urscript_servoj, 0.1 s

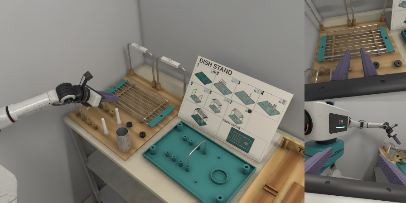R joints 28 54 -3 92 -31 106 -63, 340 -246 247, -34 94 -7, 94 34 -2, 128. L joints 70 81 -65 94 -117 51 33, 605 549 150, 75 17 -63, 23 -97 0, 28. Torso joints 294. Base. Camera 261 -365 990, 38 63 -68, 83 -56 -7
servoj([0.4819, 0.9387, -0.0597, 1.6057, -0.5413, 1.8500, -1.0960]) # right
rq_move(0) # right
servoj([1.2278, 1.4164, -1.1304, 1.6339, -2.0477, 0.8846, 0.5716]) # left
rq_move(198) # left
set_torso([0.294])
set_base([0.000, 0.000, 0.0000])

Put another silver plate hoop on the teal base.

servoj([1.1783, 1.4947, -1.1363, 1.5708, -1.9368, 0.7804, 0.4449]) # left
